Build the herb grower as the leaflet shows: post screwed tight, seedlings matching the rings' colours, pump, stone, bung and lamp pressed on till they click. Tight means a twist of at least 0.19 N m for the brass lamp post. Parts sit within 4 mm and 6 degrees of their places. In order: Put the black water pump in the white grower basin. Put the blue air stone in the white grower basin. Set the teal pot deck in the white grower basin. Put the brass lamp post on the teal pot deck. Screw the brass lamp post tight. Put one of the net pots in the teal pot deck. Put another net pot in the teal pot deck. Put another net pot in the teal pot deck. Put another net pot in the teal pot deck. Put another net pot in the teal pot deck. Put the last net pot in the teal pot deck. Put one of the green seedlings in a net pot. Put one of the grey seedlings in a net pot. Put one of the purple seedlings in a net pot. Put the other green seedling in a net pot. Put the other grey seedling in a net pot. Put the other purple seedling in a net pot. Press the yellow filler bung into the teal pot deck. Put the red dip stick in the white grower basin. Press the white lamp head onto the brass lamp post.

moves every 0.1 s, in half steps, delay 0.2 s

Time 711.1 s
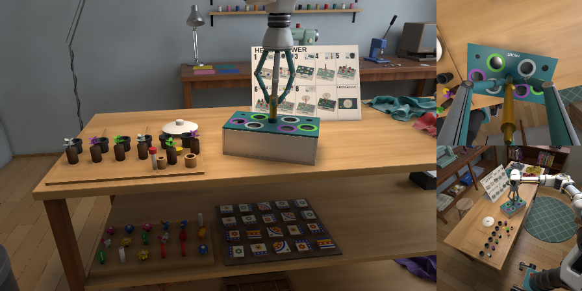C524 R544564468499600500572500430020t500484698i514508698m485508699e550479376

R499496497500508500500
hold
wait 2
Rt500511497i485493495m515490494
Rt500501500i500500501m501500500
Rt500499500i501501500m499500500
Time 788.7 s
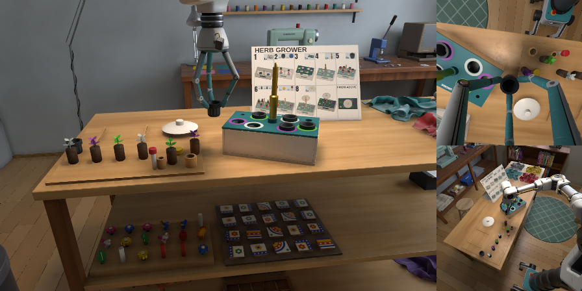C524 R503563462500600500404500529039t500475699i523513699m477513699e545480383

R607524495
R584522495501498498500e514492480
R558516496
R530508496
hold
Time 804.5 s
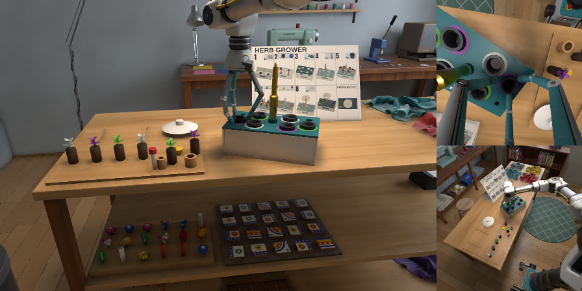C524 R518578471500600500404500527043t500473699i524514699m476514699e543484384

Rt500496500i504502500
Ri503502500m497502500
Rt500498500
R497490498
R497474498500504500500
R490458494500510500500i499500500m501499500
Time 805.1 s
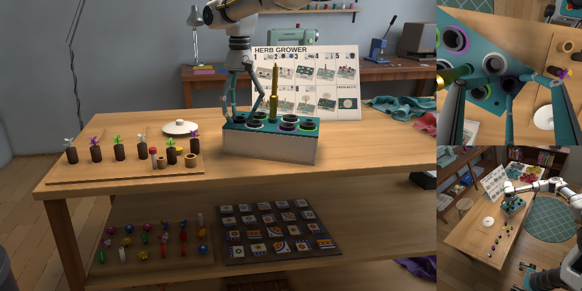C524 R518578471500600500404500527053t500468699i529517699m472517699e543484384

R477450484500522500500t500506499i492495499m508495499
R452460470500530500500t500499501i500499501m500499501e511482493
R430480457500536500500t500498501m498501501e508490493
R411500446500540500500i504502501e504504493
R399510439500542500500e499518495
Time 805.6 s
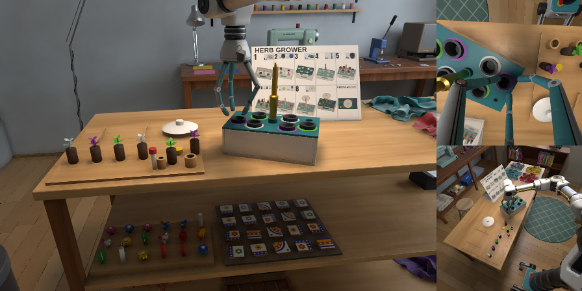C524 R514571468500600500408500539048t500469699i526515699m474515699e545482383

R394514436500542500500e495522497
R391512437500542500500e492520502
R393512438499542502500
R392514435499544502500
R397514438499542502500
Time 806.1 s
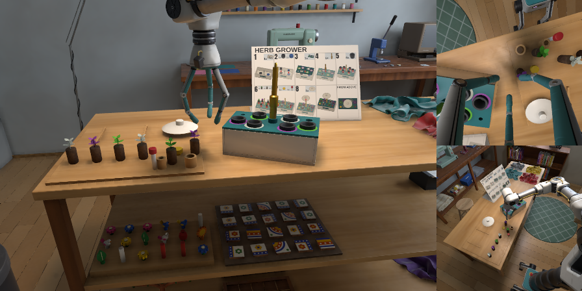C524 R493573456500600501424500565053t500467700i529516699m472516699e545484382

R402512441500540500500
R420510451500532500500
R438506464500524500500
R463504476499516502500
R480500486
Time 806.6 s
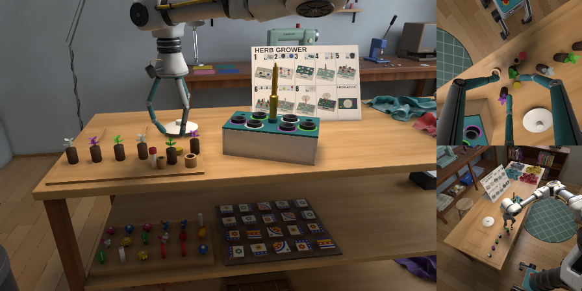C524 R473576444500600500445500584053t500467700i529516699m472516699e541490384

hold
R498498496500500500500
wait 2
R498514499
R499530497
R499548497
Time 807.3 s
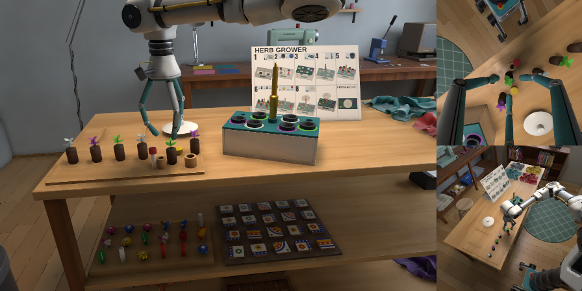C524 R469577442500600500449500586053t500467700i529516699m472516699e540492385

R499552497
R499550497e494514499
R499542497
R499528497
R499512497
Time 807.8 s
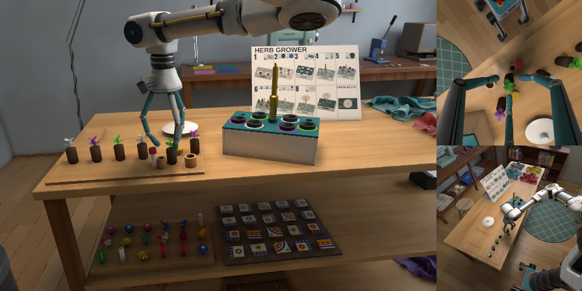C524 R469586442500600500449500586053t500467700i529516699m472516699e538496384

hold
hold
R499500497t500503500i498499500m502499500
R501502498t500508500i493496500m507496500
Rt500512500i490494500m510494500
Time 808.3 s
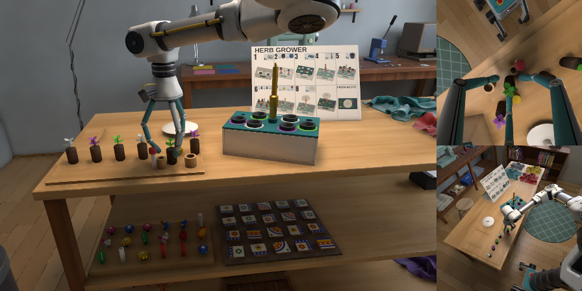C524 R469589442500600500449500586053t500467700i529516699m472516699e538496384

Rt500511500i490494500m510494500
Rt500503499i496498499m504498499
Rt500506498i493496498m507496498
Rt500499500i500501500m501500500
Rt500504500i495498499m505497499
